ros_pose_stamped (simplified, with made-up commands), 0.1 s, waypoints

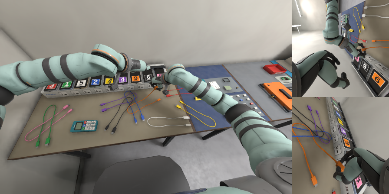R 547 -143 842, 7 -8 -99, 74 67 0, 5, tips 14 27 90, 15 52 91, 5 37 53. L 530 -43 1016, 71 -4 -71, 1 100 -4, 18, tips 14 -18 90, 14 -61 92, 5 -36 63. Base. Head -9 46. Camera 153 -12 1329, 57 -10 -82, -15 -99 2
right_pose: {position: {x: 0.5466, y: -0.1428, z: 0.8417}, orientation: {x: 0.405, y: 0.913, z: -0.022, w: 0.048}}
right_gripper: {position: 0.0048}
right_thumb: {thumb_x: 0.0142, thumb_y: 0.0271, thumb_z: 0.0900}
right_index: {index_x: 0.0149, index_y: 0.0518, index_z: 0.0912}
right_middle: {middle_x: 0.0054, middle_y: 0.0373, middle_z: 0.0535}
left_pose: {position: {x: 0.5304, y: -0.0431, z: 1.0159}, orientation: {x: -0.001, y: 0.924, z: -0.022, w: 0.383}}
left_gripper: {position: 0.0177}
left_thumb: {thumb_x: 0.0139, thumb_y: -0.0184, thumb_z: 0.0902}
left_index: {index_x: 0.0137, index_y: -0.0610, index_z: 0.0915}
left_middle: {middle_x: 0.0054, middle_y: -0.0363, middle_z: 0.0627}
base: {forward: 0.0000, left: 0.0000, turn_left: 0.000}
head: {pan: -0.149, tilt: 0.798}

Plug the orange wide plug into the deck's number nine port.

right_pose: {position: {x: 0.5433, y: -0.1385, z: 0.8325}, orientation: {x: 0.270, y: 0.962, z: -0.011, w: 0.049}}
right_gripper: {position: 0.0008}
right_thumb: {thumb_x: 0.0147, thumb_y: 0.0341, thumb_z: 0.0869}
right_index: {index_x: 0.0159, index_y: 0.0448, index_z: 0.0880}
right_middle: {middle_x: 0.0054, middle_y: 0.0373, middle_z: 0.0534}
left_pose: {position: {x: 0.5129, y: -0.0580, z: 0.9671}, orientation: {x: -0.005, y: 0.927, z: -0.038, w: 0.372}}
left_gripper: {position: 0.0179}
left_thumb: {thumb_x: 0.0139, thumb_y: -0.0185, thumb_z: 0.0902}
left_index: {index_x: 0.0134, index_y: -0.0611, index_z: 0.0914}
left_middle: {middle_x: 0.0053, middle_y: -0.0365, middle_z: 0.0621}
base: {forward: -0.0001, left: 0.0002, turn_left: 0.000}
head: {pan: -0.149, tilt: 0.793}
